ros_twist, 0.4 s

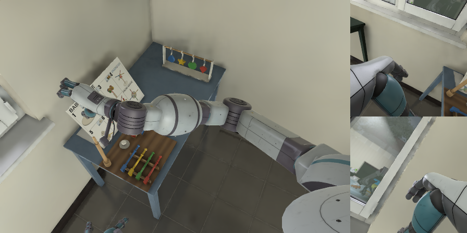R 842 79 550, 70 16 -70, 69 11 72, 78, tips 22 8 153, 34 104 155, 9 108 154. L 547 263 222, 43 -54 -72, -63 -75 19, 119, tips 21 14 152, 30 -130 154, 6 -130 154. Base. Camera 248 224 1251, 36 -41 -84, -73 -68 2

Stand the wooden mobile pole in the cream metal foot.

right_twist: {linear: {x: -0.007, y: -0.010, z: -0.167}, angular: {x: 0.09, y: 0.63, z: -0.25}}
right_gripper: {position: 0.048}
right_thumb: {thumb_x: 0.000, thumb_y: 0.031, thumb_z: 0.000}
right_index: {index_x: 0.000, index_y: -0.024, index_z: 0.000}
right_middle: {middle_x: 0.000, middle_y: -0.035, middle_z: 0.000}
left_twist: {linear: {x: 0.000, y: 0.000, z: 0.000}, angular: {x: 0.00, y: 0.00, z: 0.00}}
left_gripper: {position: 0.119}
left_thumb: {thumb_x: 0.000, thumb_y: 0.000, thumb_z: 0.000}
left_index: {index_x: 0.000, index_y: 0.000, index_z: 0.000}
left_middle: {middle_x: 0.000, middle_y: 0.000, middle_z: 0.000}
cmd_vel: {linear: {x: 0.000, y: 0.000}, angular: {z: 0.000}}
